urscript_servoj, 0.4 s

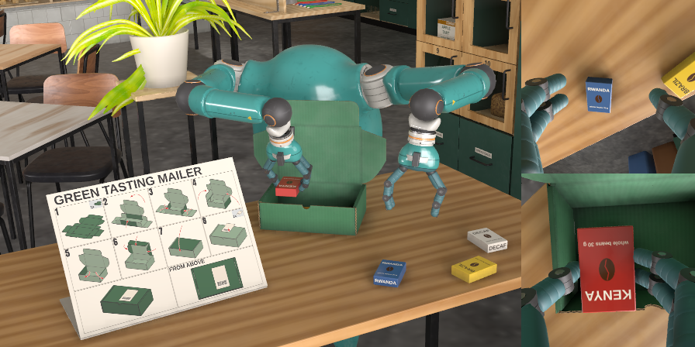R joints 121 25 -77 72 117 -98 -20, 429 74 893, -39 -4 -92, -10 100 0, 49, tips 0 -35 145, 12 32 147, -12 32 147. L joints 105 91 -72 86 103 -82 -71, 566 418 917, 14 -9 -99, 2 100 -9, 85, tips 0 52 146, 12 -50 147, -12 -50 147. Torso joints 375. Base. Camera 2210 726 1608, -87 -36 -34, -36 93 -5
servoj([2.1175, 0.4327, -1.3367, 1.2644, 2.0378, -1.7187, -0.3490]) # right
rq_move(156) # right
set_thumb([0.000, -0.035, 0.145]) # right
set_index([0.012, 0.032, 0.147]) # right
set_middle([-0.012, 0.032, 0.147]) # right
servoj([1.8292, 1.5922, -1.2588, 1.4987, 1.7984, -1.4353, -1.2429]) # left
rq_move(83) # left
set_thumb([0.000, 0.052, 0.146]) # left
set_index([0.012, -0.050, 0.147]) # left
set_middle([-0.012, -0.050, 0.147]) # left
set_torso([0.375])
set_base([0.000, 0.000, 0.0000])

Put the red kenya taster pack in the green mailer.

servoj([2.0363, 0.3759, -1.3812, 1.2867, 1.9652, -1.6157, -0.3262]) # right
rq_move(185) # right
set_thumb([0.000, -0.019, 0.141]) # right
set_index([0.012, 0.020, 0.144]) # right
set_middle([-0.012, 0.019, 0.144]) # right
servoj([1.8598, 1.3334, -1.3243, 1.2451, 1.6476, -1.3624, -1.2337]) # left
set_index([0.012, -0.051, 0.147]) # left
set_middle([-0.012, -0.051, 0.147]) # left
set_base([0.000, 0.000, 0.0001])
